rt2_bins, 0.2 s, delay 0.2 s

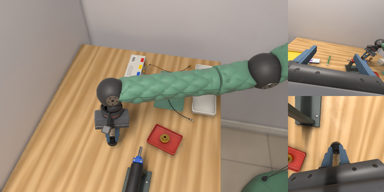R 962 -131 85, 8 26 -96, 98 15 12, 19. L 757 339 322, 93 -32 -17, -32 -95 3, 110. Camera 835 227 823, 2 -60 -80, -100 -1 -1

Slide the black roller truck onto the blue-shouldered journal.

0 118 124 134 155 120 130 252 128 128 128 128 128 128 0
